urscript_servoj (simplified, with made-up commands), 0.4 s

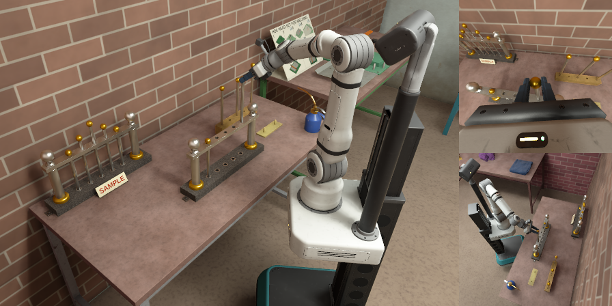R joints 63 -7 122 57 38 100, 372 -365 1197, 71 -28 -64, -37 -93 0, 23. Torso joints 492. Base. Camera 307 1081 1864, 7 -81 -58, -100 -9 1
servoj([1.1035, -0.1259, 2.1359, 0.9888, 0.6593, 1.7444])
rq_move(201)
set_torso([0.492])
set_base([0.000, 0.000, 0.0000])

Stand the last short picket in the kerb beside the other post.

servoj([1.1043, -0.0667, 2.2319, 1.1821, 0.5893, 1.5102])
rq_move(255)
